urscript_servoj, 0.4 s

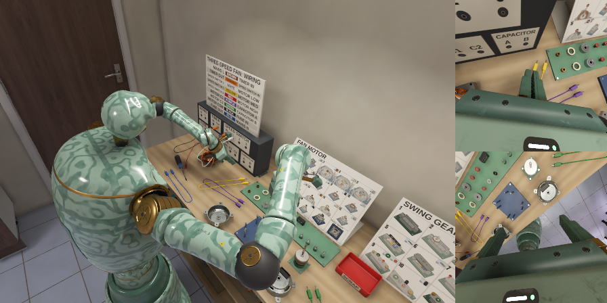R joints 149 74 -121 109 -118 129 -164, 401 -402 310, 0 1 -100, -47 -88 -1, 110. L joints 98 28 -106 102 66 -60 82, 585 50 118, 57 -28 -77, -44 -90 0, 3. Torso joints 308. Base. Camera -72 -697 932, 51 61 -60, 79 -62 4
servoj([2.6064, 1.2858, -2.1121, 1.9020, -2.0530, 2.2551, -2.8694]) # right
rq_move(0) # right
servoj([1.7188, 0.4962, -1.8570, 1.7724, 1.1454, -1.0407, 1.4245]) # left
rq_move(247) # left
set_torso([0.308])
set_base([0.000, 0.000, 0.0000])

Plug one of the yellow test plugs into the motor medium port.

servoj([2.6107, 1.2855, -2.1115, 1.9011, -2.0532, 2.2596, -2.8721]) # right
servoj([1.6226, 0.3031, -1.8716, 1.5467, 1.0810, -0.9211, 1.3386]) # left
rq_move(203) # left
set_torso([0.307])
set_base([0.000, 0.000, -0.0002])
